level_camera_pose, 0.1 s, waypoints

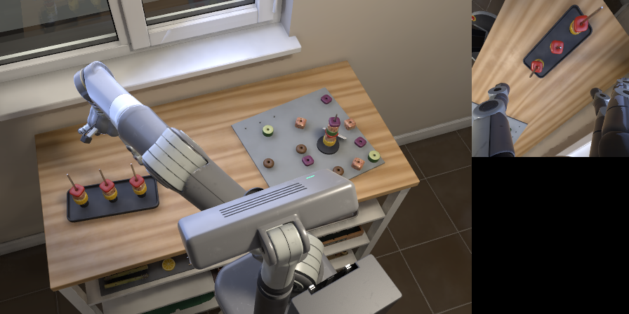R -352 1180 806, 0 100 0, -82 0 58, 152, tips 0 -92 176, 30 121 160, 0 91 178, -30 125 157. Base. Camera 2266, 0 84 54, 100 0 0
R412795452500600500418500558152t500500500i500500500m500500500r500500500 B500500500

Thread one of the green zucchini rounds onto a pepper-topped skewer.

R416796453501600500418500558136t500512500i500504497m500488500
